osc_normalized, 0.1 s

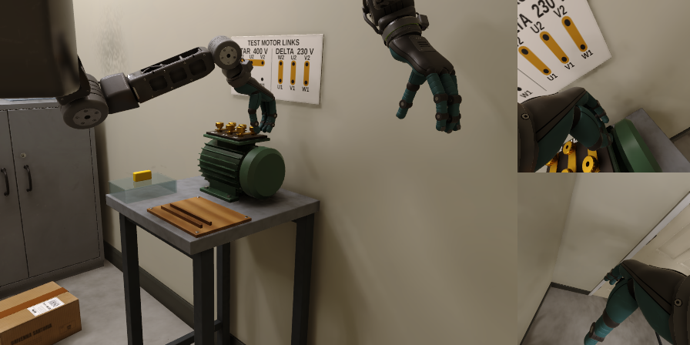R 629 -67 277, 3 3 -100, -7 -100 -3, 96, tips 15 -12 123, 21 106 124, 4 106 125, -13 107 122. L 576 418 189, 2 -8 -100, -97 -26 0, 21, tips 15 -29 124, 21 -65 126, 4 -65 126, -13 -67 122. Base. Camera 31 -580 370, 46 85 -26, 88 -47 2

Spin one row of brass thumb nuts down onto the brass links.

[0.000, 0.000, 0.000, 0.000, 0.000, 0.000, -1.00, 0.000, 0.000, 0.000, 0.000, 0.000, 0.000, 0.000, 0.000, 0.000, 0.000, 0.000, 0.000, 0.018, 0.066, -0.002, 0.000, 0.000, 0.000, 0.57, 0.000, 0.000, 0.000, 0.000, 0.000, 0.000, 0.000, 0.000, 0.000, 0.000, 0.000, 0.000, 0.000, 0.000, 0.000]
